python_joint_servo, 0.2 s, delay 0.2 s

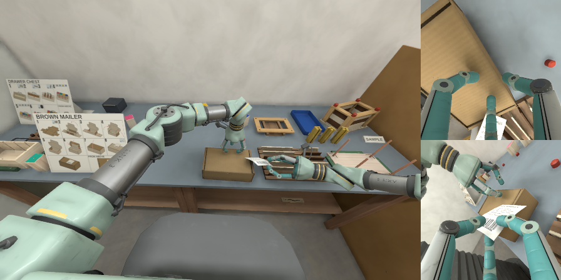R joints 85 66 -129 98 -138 -48 40, 478 -237 141, 38 90 -21, 4 -24 -97, 23, tips 0 -18 146, 16 9 147, -19 8 146. L joints 86 -7 -99 54 -120 93 31, 584 -83 104, 8 0 -100, 100 -3 8, 45, tips 0 30 146, 27 -15 147, -27 -15 147. Torso joints 375. Base. Head 3 45. Camera 108 0 632, 71 4 -71, 5 -100 0
right.servo_j([1.485, 1.158, -2.253, 1.709, -2.414, -0.831, 0.702])
right.gripper.move(0.023)
right.move_thumb(0.000, -0.018, 0.146)
right.move_index(0.016, 0.009, 0.147)
right.move_middle(-0.019, 0.008, 0.146)
left.servo_j([1.498, -0.117, -1.732, 0.935, -2.096, 1.622, 0.549])
left.gripper.move(0.045)
left.move_thumb(0.000, 0.030, 0.146)
left.move_index(0.027, -0.015, 0.147)
left.move_middle(-0.027, -0.015, 0.147)
torso.move(0.375)
base.move(0.000, 0.000, 0.000)
head.move(0.051, 0.781)

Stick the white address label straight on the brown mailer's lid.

right.servo_j([1.483, 1.157, -2.253, 1.707, -2.412, -0.833, 0.701])
right.gripper.move(0.021)
right.move_thumb(0.000, -0.019, 0.146)
right.move_index(0.016, 0.009, 0.146)
right.move_middle(-0.016, 0.009, 0.146)
left.servo_j([1.476, -0.103, -1.734, 0.987, -2.047, 1.680, 0.549])
left.gripper.move(0.044)
left.move_index(0.026, -0.015, 0.147)
left.move_middle(-0.026, -0.015, 0.147)
head.move(0.049, 0.781)
